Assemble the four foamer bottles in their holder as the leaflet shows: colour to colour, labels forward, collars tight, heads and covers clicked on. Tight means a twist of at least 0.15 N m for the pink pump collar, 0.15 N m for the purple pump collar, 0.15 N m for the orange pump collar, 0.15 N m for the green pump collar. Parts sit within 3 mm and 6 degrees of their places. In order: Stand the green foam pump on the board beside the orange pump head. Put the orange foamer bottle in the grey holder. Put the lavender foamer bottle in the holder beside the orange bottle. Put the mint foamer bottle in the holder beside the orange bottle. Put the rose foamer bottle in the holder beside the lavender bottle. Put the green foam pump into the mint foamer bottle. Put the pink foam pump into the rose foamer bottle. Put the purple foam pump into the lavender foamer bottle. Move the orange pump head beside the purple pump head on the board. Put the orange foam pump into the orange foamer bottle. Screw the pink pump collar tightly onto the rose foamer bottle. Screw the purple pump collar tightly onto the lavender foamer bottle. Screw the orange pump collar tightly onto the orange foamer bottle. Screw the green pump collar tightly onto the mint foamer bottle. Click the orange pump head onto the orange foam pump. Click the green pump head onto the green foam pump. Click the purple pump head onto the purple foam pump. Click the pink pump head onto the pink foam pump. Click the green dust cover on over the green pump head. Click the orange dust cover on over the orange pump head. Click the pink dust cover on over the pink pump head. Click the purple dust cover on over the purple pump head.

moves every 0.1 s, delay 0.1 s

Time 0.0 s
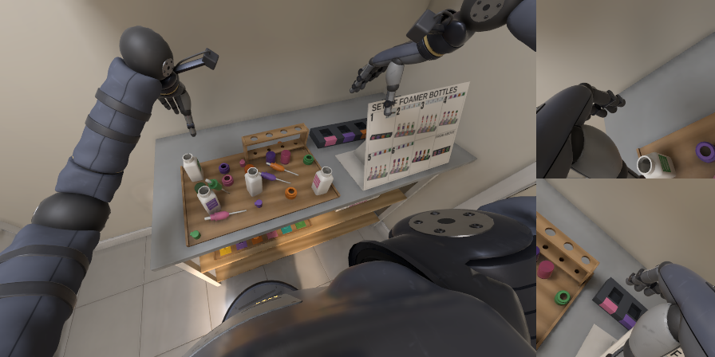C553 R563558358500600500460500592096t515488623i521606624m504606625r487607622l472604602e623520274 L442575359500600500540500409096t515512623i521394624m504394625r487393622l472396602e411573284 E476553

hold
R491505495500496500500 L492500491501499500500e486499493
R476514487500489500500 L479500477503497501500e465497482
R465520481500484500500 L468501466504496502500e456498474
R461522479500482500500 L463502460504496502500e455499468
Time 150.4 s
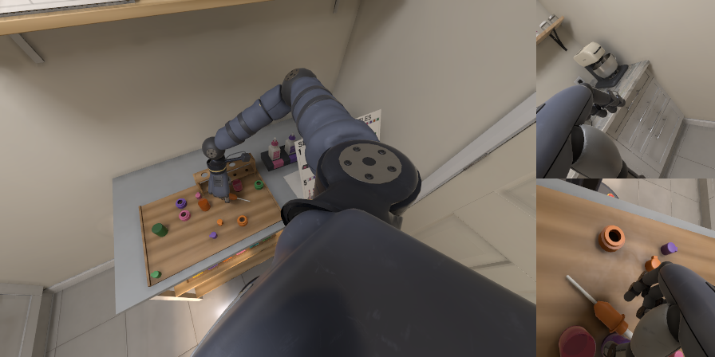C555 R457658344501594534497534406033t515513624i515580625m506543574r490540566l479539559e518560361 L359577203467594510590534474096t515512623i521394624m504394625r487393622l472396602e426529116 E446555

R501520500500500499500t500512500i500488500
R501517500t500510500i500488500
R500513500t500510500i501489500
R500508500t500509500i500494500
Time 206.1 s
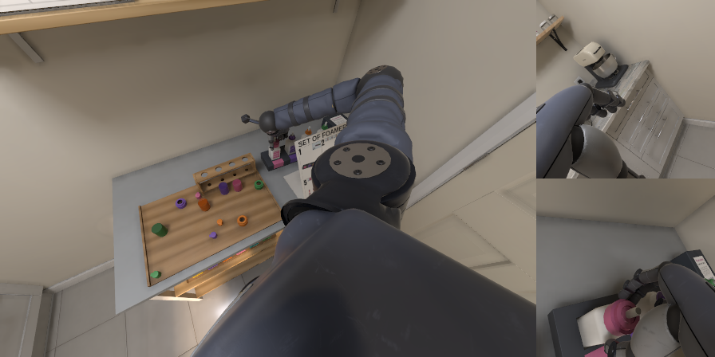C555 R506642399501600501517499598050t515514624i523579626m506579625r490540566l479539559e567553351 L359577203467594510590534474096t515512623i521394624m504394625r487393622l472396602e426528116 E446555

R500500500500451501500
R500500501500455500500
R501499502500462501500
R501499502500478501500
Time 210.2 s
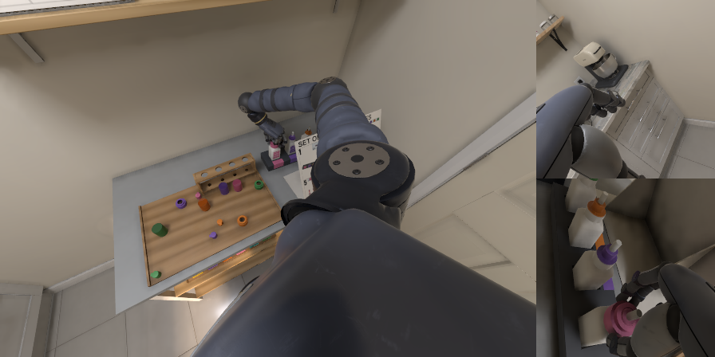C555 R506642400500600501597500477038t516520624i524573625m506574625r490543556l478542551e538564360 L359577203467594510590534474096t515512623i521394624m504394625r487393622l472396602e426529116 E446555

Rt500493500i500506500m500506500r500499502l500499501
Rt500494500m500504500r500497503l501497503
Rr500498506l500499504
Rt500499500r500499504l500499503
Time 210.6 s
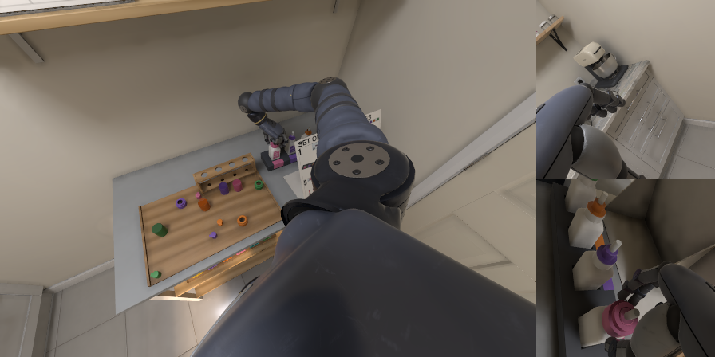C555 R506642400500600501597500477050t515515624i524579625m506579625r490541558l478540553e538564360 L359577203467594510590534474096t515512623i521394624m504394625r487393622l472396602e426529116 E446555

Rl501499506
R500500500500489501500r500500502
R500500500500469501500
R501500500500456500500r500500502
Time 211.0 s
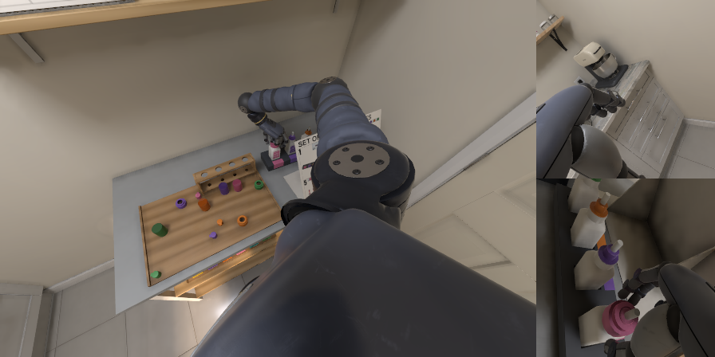C555 R506642400499600501600501490050t515514624i524580625m506579625r490540563l479539559e542563360 L359577203467594510590534474096t515512623i521394624m504394625r487393622l472396602e427529116 E446555

R501499499500452500500r500500502e525487497
R501499499500452500500r500500502
R500500500500452500500r500500502
R500501500500452500500
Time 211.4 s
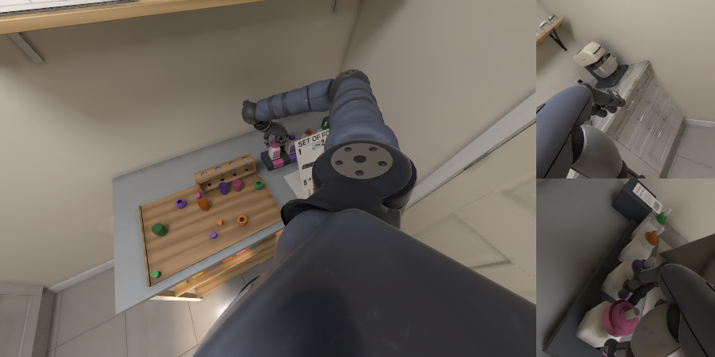C555 R506641400499600500581500559050t515514624i524580625m506579625r490540565l479539559e554557357 L359577203467594510590534474096t515512623i521394624m504394625r487393622l472396602e426529116 E446555

R500500500500452500500
R501499500500451500500
R501499500500451500500
R501500499500452501500
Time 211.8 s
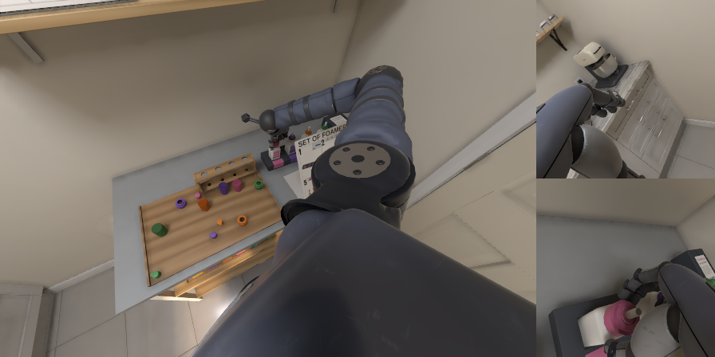C555 R506642400501600500519500598050t515514624i524580625m506579625r490540566l479539559e569552351 L359577203467594510590534474096t515512623i521394624m504394625r487393622l472396602e426529116 E446555

R500500500500452501500
R501500501500463501500
R501499502500483501500
hold
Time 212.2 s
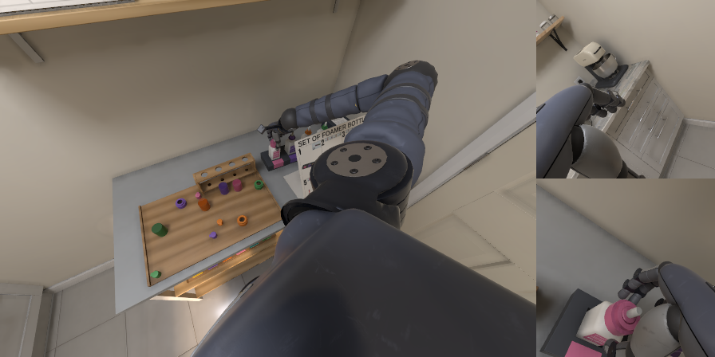C555 R506642399501600500459500591050t515514624i524580625m506579625r490540566l479539559e576549346 L359577203467594510590534474096t515512623i521394624m504394625r487393622l472396602e426528116 E446555

hold
hold
Rt500509500i499491500m500492500
Rt500504500i499498500m500499500
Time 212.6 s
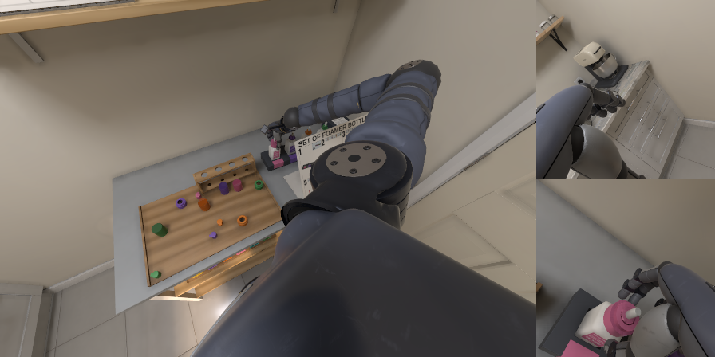C555 R506641400500600500459500591050t515514624i524579625m506579625r490540566l479539559e576549346 L359577203467594510590534474096t515512623i521394624m504394625r487393622l472396602e426528116 E446555

Rt500514498i499494499m500494499r500500498l500501499
Rt500504500i500495500m500495500r499500500l500501500
Ri500496500m500496500r500500501
Rt500506499r500500501
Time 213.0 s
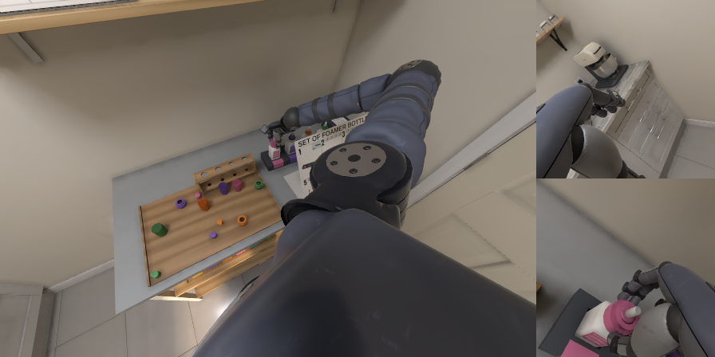C555 R506641400500600500459500591037t515521624i523573625m506573625r490540565l479539559e576549346 L359577203467594510590534474096t515512623i521394624m504394625r487393622l472396602e426528116 E446555

Rt502521495i499494499m500494498r500500498l500500498
Rt503532490i499488497m500488496r500500497
R500501500500511500500t503530490i499486496m500486495r500500497l501500497
R500501500500532500500t503531489i498482495m500483494r500500497
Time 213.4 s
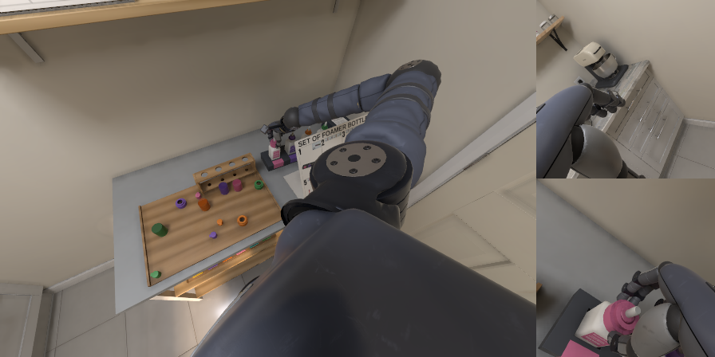C555 R506641400500600500461500592034t516525624i524573625m506574625r490540563l479540557e575549347 L359577203467594510590534474096t515512623i521394624m504394625r487393622l472396602e426528116 E446555

R499501500500547499500t503530490r500500497l501501498
R499501500500552499500i498484496r500500497l500500498
R500501501500553499500t503528490m499485495r500500497l500500498e465512519
R500500501500553499500t503527491i498486497m499486496l500500498
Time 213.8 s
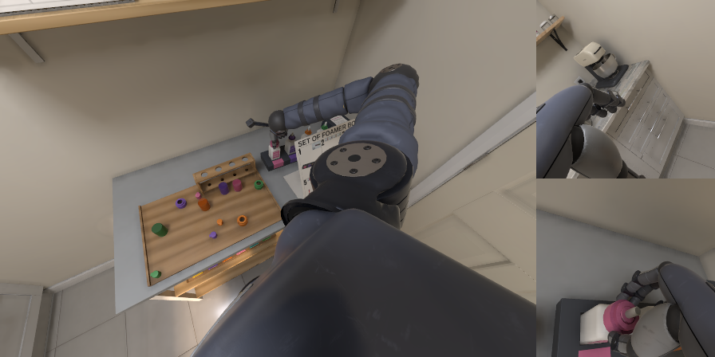C555 R506642400500600500528500596033t515524624i524572625m506573625r490540560l479540555e564554354 L359577203467594510590534474096t515512623i521394624m504394625r487393622l472396602e426529116 E446555

R500500501500552499500t503525492i498487497m500488496r500501497l500501498
R501501500500552499500t503523493i498488497l500501498
R501501500500552499500l500501498
R501501500499553499500t503522494i498488498m500489497r499501499
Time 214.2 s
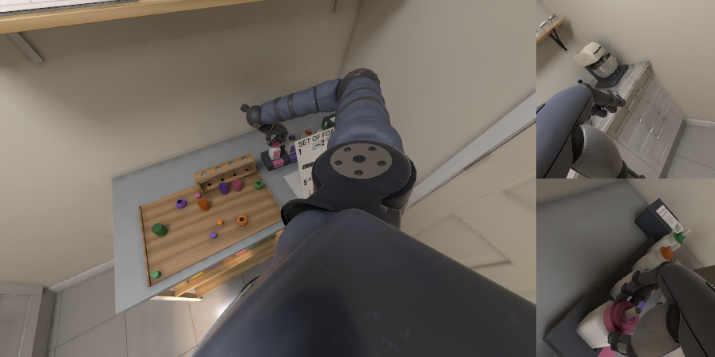C555 R506642400500600500588500547034t515524624i524572625m506573625r490541557l479541552e548560359 L359577203467594510590534474096t515512623i521394624m504394625r487393622l472396602e426528116 E446555

R501501500499553499500l500501499e468509505
R500501500500552499500r500502499
R500500500500540499500t502522494i498489497
R501500499499519500500
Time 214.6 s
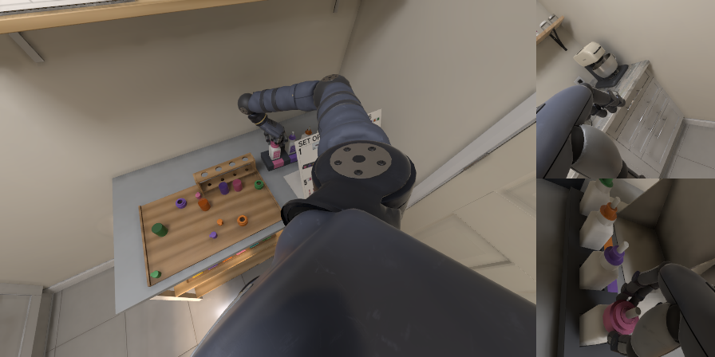C555 R506641400500600500596500472034t515524624i524572626m506573625r490542556l478542551e536564360 L359577203467594510590534474096t515512623i521394624m504394625r487393622l472396602e427528116 E446555

hold
hold
Rt503524493i498488498m500488497r499500500
Rt502513497i499494499m500494498
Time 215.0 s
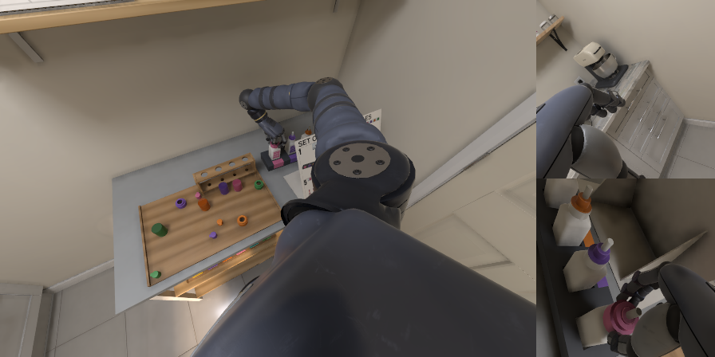C555 R506641400500600499593500463034t515524624i524572625m506573625r490543556l478542551e536564360 L359577203467594510590534474096t515512623i521394624m504394625r487393622l472396602e426528116 E446555

Rt500499500i500499500m500500499r501500500
Rt500498500i500501500m500501500r501500500
Rt500498500i500503500m500503500
Rt500497500i500504500m500504500
Rt500493500i500507500m500506500r499499502l500499501
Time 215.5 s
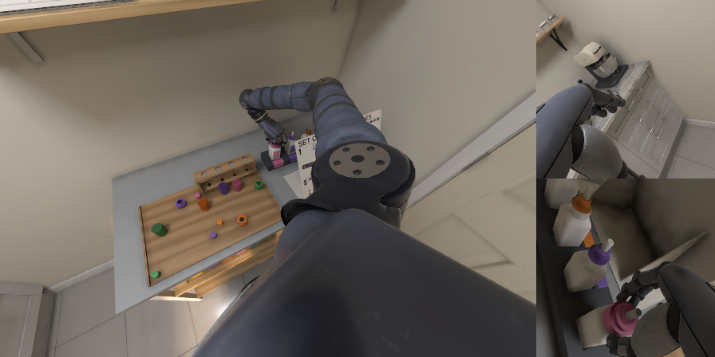C555 R506641400500600499593500463039t515521624i524574626m506575625r491543556l478542551e536564360 L359577203467594510590534474096t515512623i521394624m504394625r487393622l472396602e426528116 E446555

Ri500504500m500503500r500497503l501497503
Rt500496500r499498506l500499504
Rr500499504l500499503
Rl500501504
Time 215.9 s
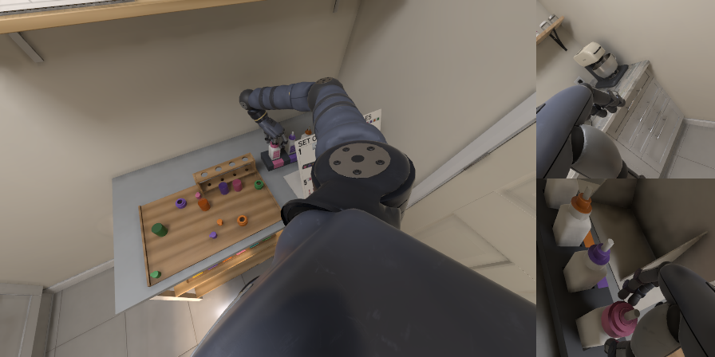C555 R506642400500600499593500463050t515514624i524579626m506579625r490540561l478540554e536564360 L359577203467594510590534474096t515512623i521394624m504394625r487393622l472396602e426528116 E446555

R500500500501488500500r500500502l501499504
R500500500501468500500r500500502l501499504
R500500500500455500500r500500502
R500500500500451500500r500500502
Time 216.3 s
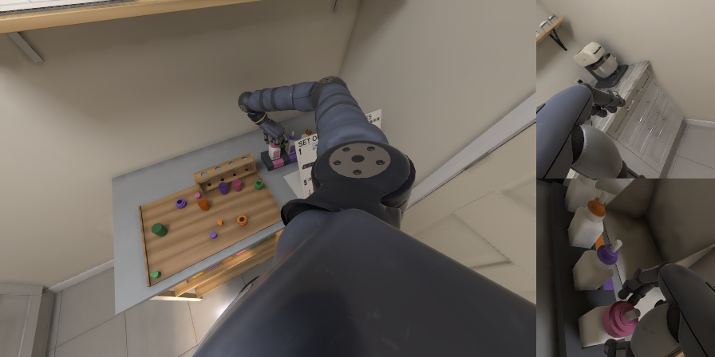C555 R506642400500600500599500485050t515514624i524579626m506579625r490540563l479539558e539563360 L359577203467594510590534474096t515512623i521394624m504394625r487393622l472396602e427528116 E446555

R501500499500450500500r500500502e530487495
R501500499500450501500
R500500500500450501500
R500500500500450500500
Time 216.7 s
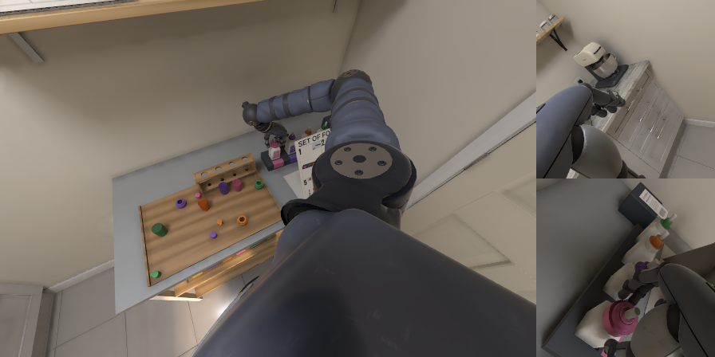C555 R506642400500600500576500565050t515514624i524579626m506579625r490540565l479539559e556557357 L359577203467594510590534474096t515512623i521394624m504394625r487393622l472396602e426528116 E446555

R500499500500450501500
R500500500500450501500
R501500500500450501500
R501500500500451501500
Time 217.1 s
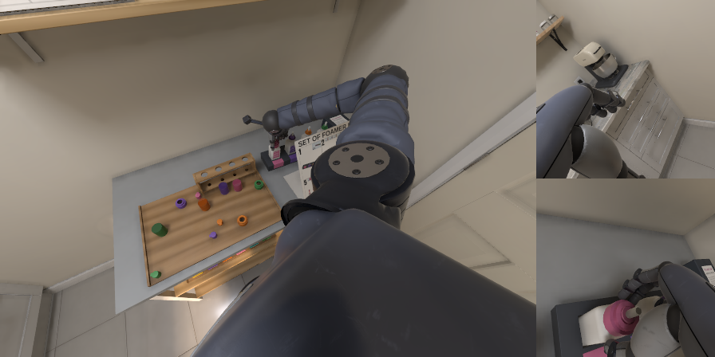C555 R505642400500600499509500600050t515514624i524579626m506579625r490540565l479539559e570552350 L359577203467594510590534474096t515512623i521394624m504394625r487393622l472396602e426528116 E446555

R501499501501462501500
R501499502501482501500
R500500501500496501500
hold
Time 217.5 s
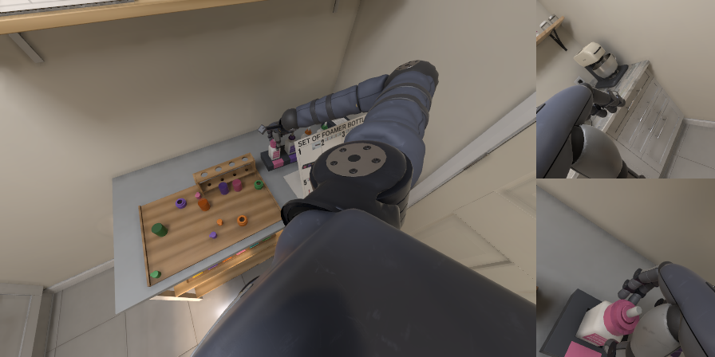C555 R506642399500600500465500594050t515514624i524579626m506579625r490540565l479539559e575549347 L359577203467594510590534474096t515512623i521394624m504394625r487393622l472396602e426528116 E446555

hold
Rt500509500i500491500m500492500
Rt500504500i499498500m500498500
Rt501514498i499493499m500494499r500500499l500500498
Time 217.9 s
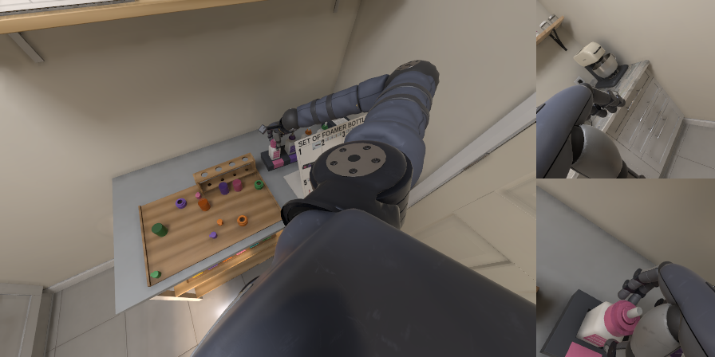C555 R506642400499600500465500594042t515518624i524575626m506575625r490540565l479539559e575549347 L359577203467594510590534474096t515512623i521394624m504394625r487393622l472396602e426528116 E446555

Rt500504500i500494500m500495500r500500501l500500501
Rt499499500i500495500m500495500l500500501
Rt500507499m500497499r499500500l500500501
Rt502522494i499493498m500493497r500500497l500500497
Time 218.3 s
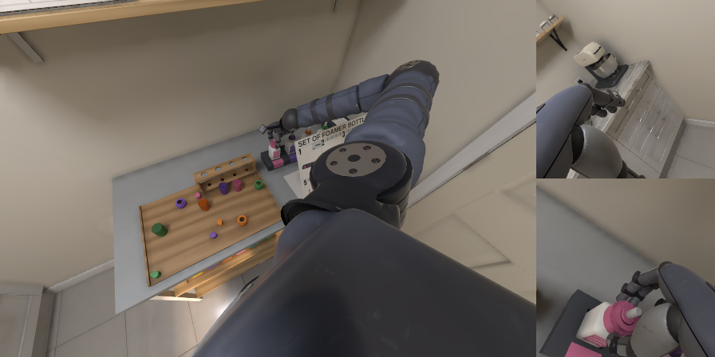C555 R506642400499600500465500594037t515519624i524571626m506572625r490540566l479539560e575549347 L359577203467594510590534474096t515512623i521394624m504394625r487393622l472396602e426528116 E446555

Rt503534489i498488496m499488495l501500497
R500500500499511500500i498486496m499487495r500500497
R500500500499531500500t503531490i498483496m499484495r500500497l501501497
R499500500500544500500
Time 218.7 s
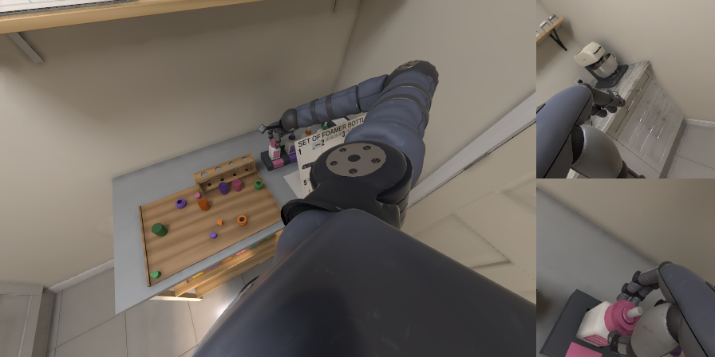C555 R506642400499600499478501598034t515524624i523572625m506573625r490540563l479539557e573550348 L359577203467594510590534474096t515512623i521394624m504394625r487393622l472396602e426528116 E446555

R499501500500548499500r500500497
R499501500499549499500t503529490i499485496m500485495r500500497l500500498e466511518
R500501500499550499500t503526492i499487497m500487496l500500498
R500501500500550499500t503525493r500501497l500500498
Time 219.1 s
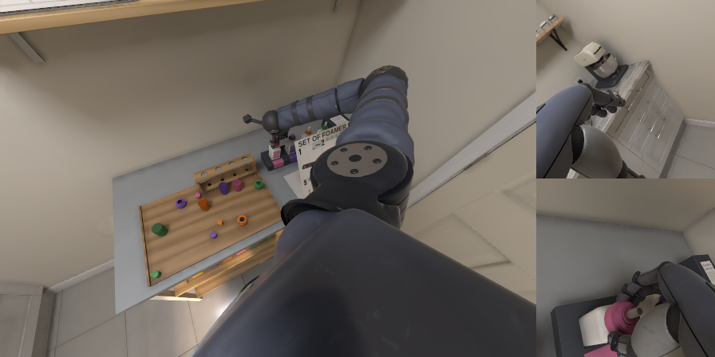C555 R506642400499600500540501592033t515524624i524572625m506572625r490540560l479540554e564555354 L359577203467594510590534474096t515512623i521394624m504394625r487393622l472396602e427529116 E446555

R500501500499549499500t503523493i498488497m500488496l500501498
R500501500499549499500t503522494m500489497
R500501499499549499500i498489498r499501499e466508508
R500500499499548499500l500501499
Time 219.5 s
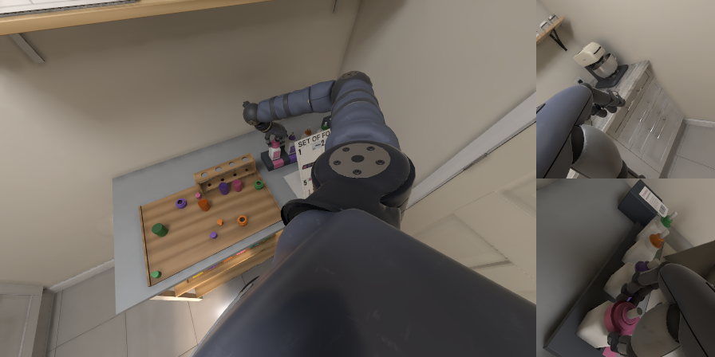C555 R506642400499600500595501531034t516523624i524572625m506572625r490541557l479541552e545561359 L359577203467594510590534474096t515512623i521394624m504394625r487393622l472396602e426529116 E446555

R500500500499548500500r500502499
R501501500500538500500t502522494
R500500500500518500500
hold
